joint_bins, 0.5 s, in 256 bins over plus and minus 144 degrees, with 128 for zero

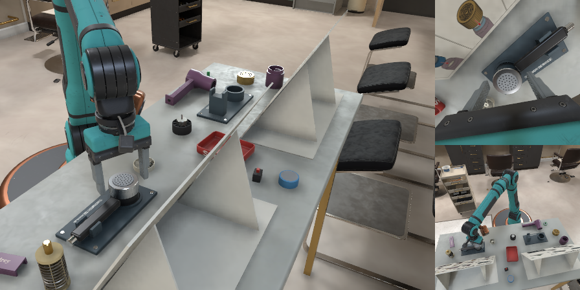R joints 55 6 98 0 75 168, 441 -533 55, 0 0 -100, -68 -74 0, 80. Camera 726 -1110 537, -14 83 -54, 98 19 4

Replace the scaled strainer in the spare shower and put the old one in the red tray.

128 128 128 128 128 128 93
